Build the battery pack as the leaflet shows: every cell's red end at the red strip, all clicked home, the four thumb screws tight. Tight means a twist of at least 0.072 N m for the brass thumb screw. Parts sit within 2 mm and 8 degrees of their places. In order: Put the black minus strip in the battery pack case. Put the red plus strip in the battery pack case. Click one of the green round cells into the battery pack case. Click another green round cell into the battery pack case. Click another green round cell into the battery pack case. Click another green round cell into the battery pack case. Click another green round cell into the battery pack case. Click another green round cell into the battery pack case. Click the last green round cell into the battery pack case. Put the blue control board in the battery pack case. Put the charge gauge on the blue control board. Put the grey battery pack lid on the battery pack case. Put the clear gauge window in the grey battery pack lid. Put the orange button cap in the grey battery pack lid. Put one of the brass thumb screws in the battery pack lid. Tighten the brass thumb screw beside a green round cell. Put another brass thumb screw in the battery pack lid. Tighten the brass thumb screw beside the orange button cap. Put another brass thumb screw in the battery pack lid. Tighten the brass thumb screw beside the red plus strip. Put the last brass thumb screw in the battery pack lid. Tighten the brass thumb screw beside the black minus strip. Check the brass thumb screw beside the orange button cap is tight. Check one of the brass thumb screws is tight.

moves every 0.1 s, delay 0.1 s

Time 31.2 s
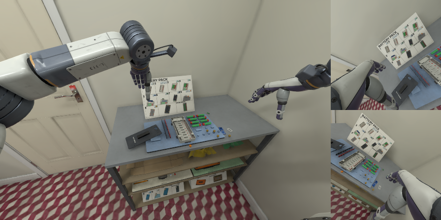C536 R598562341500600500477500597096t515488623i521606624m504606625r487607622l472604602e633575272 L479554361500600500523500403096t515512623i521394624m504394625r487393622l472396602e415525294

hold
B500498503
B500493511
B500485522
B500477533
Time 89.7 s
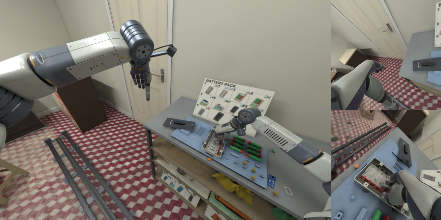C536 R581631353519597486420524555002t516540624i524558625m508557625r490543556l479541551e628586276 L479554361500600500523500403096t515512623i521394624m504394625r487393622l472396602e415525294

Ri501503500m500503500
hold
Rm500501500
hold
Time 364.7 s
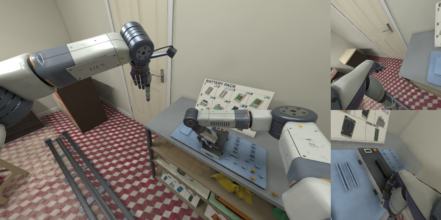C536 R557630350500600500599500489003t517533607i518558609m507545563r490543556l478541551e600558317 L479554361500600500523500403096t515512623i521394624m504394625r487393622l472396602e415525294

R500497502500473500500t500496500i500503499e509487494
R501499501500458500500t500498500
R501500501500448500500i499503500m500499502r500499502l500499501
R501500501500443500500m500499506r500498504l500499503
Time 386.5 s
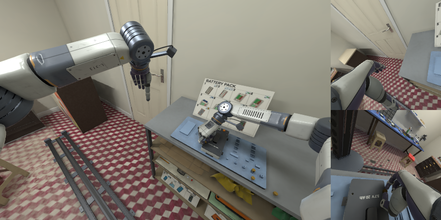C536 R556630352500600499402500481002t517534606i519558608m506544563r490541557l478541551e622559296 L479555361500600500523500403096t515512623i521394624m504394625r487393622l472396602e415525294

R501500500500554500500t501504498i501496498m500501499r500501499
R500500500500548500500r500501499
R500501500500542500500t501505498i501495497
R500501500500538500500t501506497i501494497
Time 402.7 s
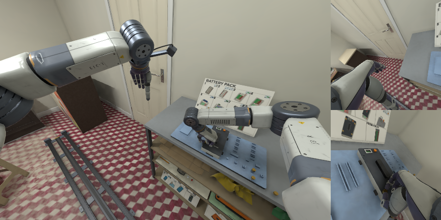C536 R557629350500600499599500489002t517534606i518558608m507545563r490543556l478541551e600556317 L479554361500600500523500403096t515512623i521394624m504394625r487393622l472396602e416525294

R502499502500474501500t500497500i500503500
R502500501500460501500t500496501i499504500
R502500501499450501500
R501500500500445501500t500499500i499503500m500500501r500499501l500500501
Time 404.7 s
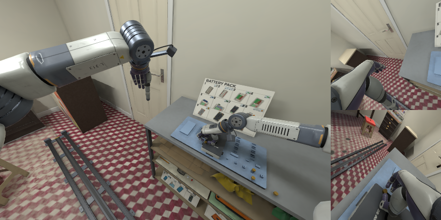C536 R557629351500600499407501537007t517531606i518564608m506544574r490540566l479539560e628556286 L479554361500600500523500403096t515512623i521394624m504394625r487393622l472396602e415525293

R498500500500454501500
R498500500500460501500
R499501500500473501500
R499502499
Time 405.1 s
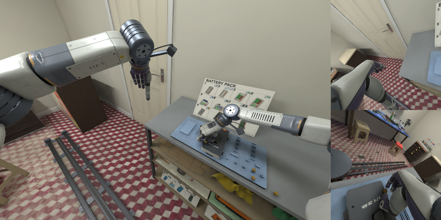C536 R556629351499600499402499481007t517531606i518564608m506544574r490540566l479539560e622557297 L479554361500600500523500403096t515512623i521394624m504394625r487393622l472396602e415525293

R501502499500497500500
R501501499
hold
hold
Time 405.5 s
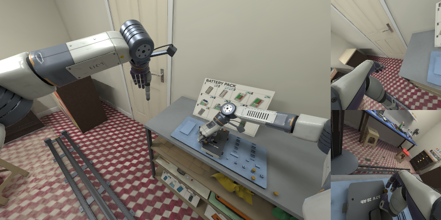C536 R556630351499600499403499475007t517531606i518564608m506544574r490540566l479539560e621557297 L479554361500600500523500403096t515512623i521394624m504394625r487393622l472396602e415525294

Rt501505501i501494500
hold
R500500500t500504500i501494499
Rt500499499i500498499
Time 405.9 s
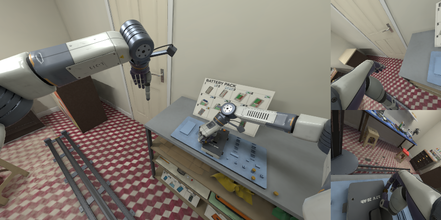C536 R556630351499600499403499475003t518533606i518559608m506544574r490540566l479539560e622557297 L479554361500600500523500403096t515512623i521394624m504394625r487393622l472396602e415525294

Rt501508494i502490493m500500498r500500498l500501498
Rt503517489i504482488m500500497r500500497l501500497
R500500500500503500500t503522486i505479485m500500497l501500497
R501500500500513500500t503521487m500500497r500500497l501501497
R501500501500525500500t503523486i505478485m500500497r500500497l501500497
R501500501500538499500i505478484m500500497r500500497l500500498
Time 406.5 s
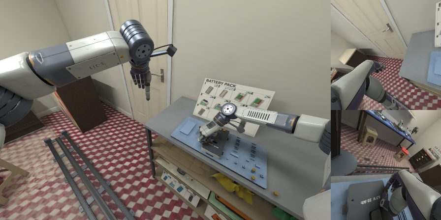C536 R556630351499600499401499485001t518535606i518558608m506544570r490540562l479540556e624557294 L479554361500600500523500403096t515512623i521394624m504394625r487393622l472396602e415525293

R502501501500544499500m500500497r500500497l500500498
R502501500500544499500
R502501500500541500500t503522485m500500497r500501497l500501498
R501501500500538500500
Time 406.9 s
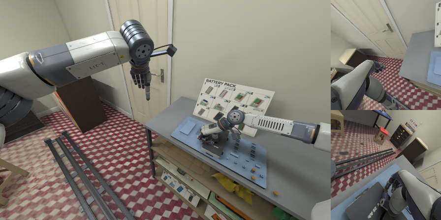C536 R557630352500600499409501540001t517535606i518558608m506544567r491540559l479540553e630557284 L479554361500600500523500403096t515512623i521394624m504394625r487393622l472396602e415525294

R501501500499537500500m500500497
R501501500499536500500m500501498r499501499l500501499
R501501501500534500500
R501501501500532499500i505478484m500501499r499501499l500501499
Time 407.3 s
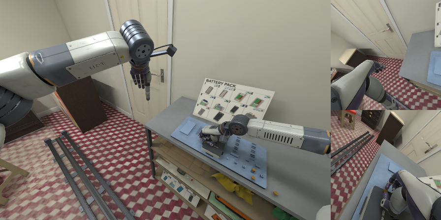C536 R557630351499600498443501582001t516535606i519558608m506545563r490542557l478541551e632558280 L479554361500600500523500403096t515512623i521394624m504394625r487393622l472396602e415525294

R501501501500522500500t504520486i504479485r500501499
R501501501500511500500
Rt505523485i505478484r500501499
hold
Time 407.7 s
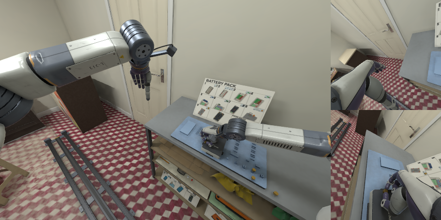C536 R557630351499600499460501592002t516534606i519558608m506545563r490542556l478542551e631558281 L479554361500600500523500403096t515512623i521394624m504394625r487393622l472396602e415525294

hold
R501501501499508500500
R502501501499516500500e498497508
R502501501500521499500
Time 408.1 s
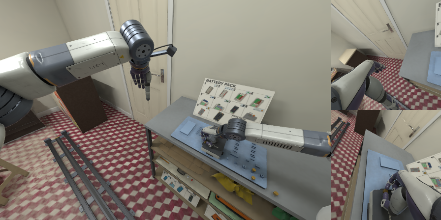C536 R557630351499600498465501594002t516535606i518558608m506545563r490543556l478542551e631558282 L479554361500600500523500403096t515512623i521394624m504394625r487393622l472396602e416525294

R502500501500520499500
R502500501500513500500
R502500501500506500500
hold
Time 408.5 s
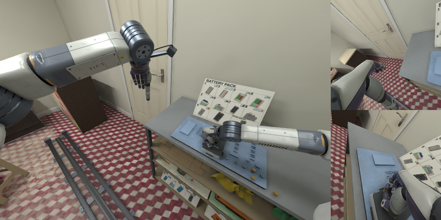C536 R557630351499600499486501599002t515534607i518558608m506545563r490543556l478542551e630558285 L479554361500600500523500403096t515512623i521394624m504394625r487393622l472396602e416525294

hold
Rt507523484
R502501501500505500500
R502501501500512500500
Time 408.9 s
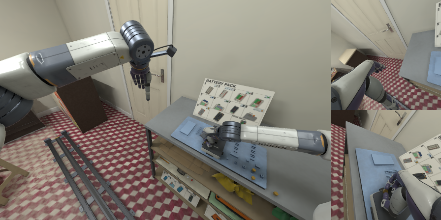C536 R558630351499600499488501599002t516534607i518558608m506545563r490543556l478542551e629558285 L479554361500600500523500403096t515512623i521394624m504394625r487393622l472396602e416525294

R501501500500518500500
R501501500499520499500
R501501500499517499500
hold
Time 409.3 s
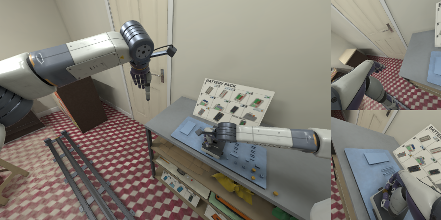C536 R558630351499600499511501599002t515534607i518558608m506545563r490543556l478542551e627558290 L479554361500600500523500403096t515512623i521394624m504394625r487393622l472396602e416525294

R501501500500504500500
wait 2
Rt506518489i504483489
Rt502507497i501494497
Rt500499500i500501500
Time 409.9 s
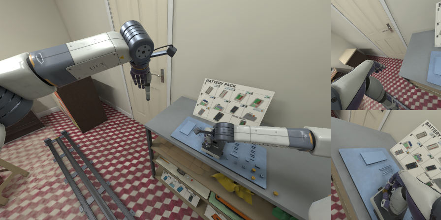C536 R558630351499600499514501599002t516534607i518557608m506545563r490543556l478542551e626558290 L479554361500600500523500403096t515512623i521394624m504394625r487393622l472396602e415525294

Rt500497500i500503500
Rt500494500i500505500
Rt501491500i499510499m500499505r500498504l500498504
Rt501494500i499507499m500499506r500499504l500499503
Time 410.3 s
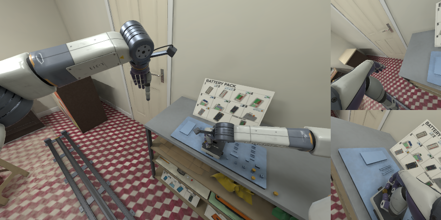C536 R558630351499600499515501599008t516530607i518561608m506545563r490543556l478542551e626558290 L479554361500600500523500403096t515512623i521394624m504394625r487393622l472396602e415525294

Rt501499500m500500506r500498507l501498506
R500499500m500500506
R500498500m500499505r500500503l500500503
R500496501i500499501m500499504r500500502l500500502
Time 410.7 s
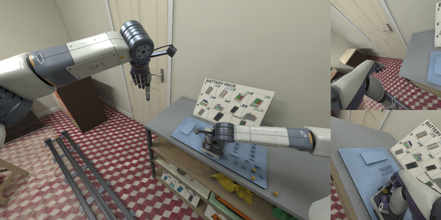C536 R558630351499600499515501599014t517527607i517567607m506544571r490540563l479539557e626558290 L479554361500600500523500403096t515512623i521394624m504394625r487393622l472396602e415525294

R500493500r500500502l500500502
R500491500i500499500
Rr500500501
Rr500500501
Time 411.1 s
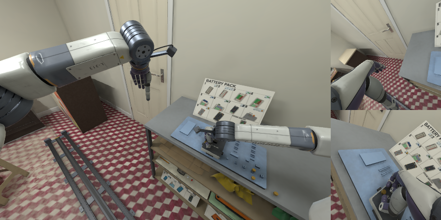C536 R558627351499600499515501599012t517527607i517566608m506543574r490540565l478539559e627558289 L479554361500600500523500403096t515512623i521394624m504394625r487393622l472396602e415525294

R500500500
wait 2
R500498500
R500497500500499500500
R502494498500498500500
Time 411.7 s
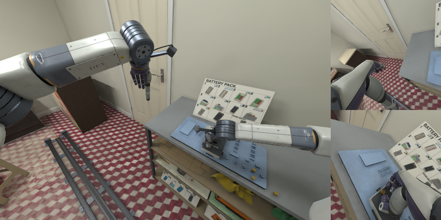C536 R558627351499600499514501599012t517527607i517566608m506543574r490540566l478539559e627557289 L479554361500600500523500403096t515512623i521394624m504394625r487393622l472396602e415525294

R505492495500496500500
R510491489500492500500
R515492483500489500500
R521495477500484500500
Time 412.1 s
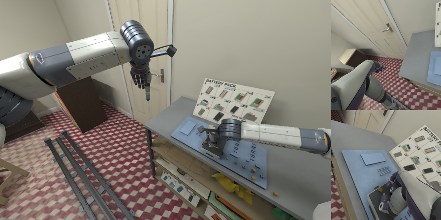C536 R561623347500600499505501600012t517527607i517566608m506543574r490540566l478539559e631557281 L479554361500600500523500403096t515512623i521394624m504394625r487393622l472396602e415525293

R526497471500480500500
R532500465500476500500
R535500461500474500500e514507419
R537501459500472501500
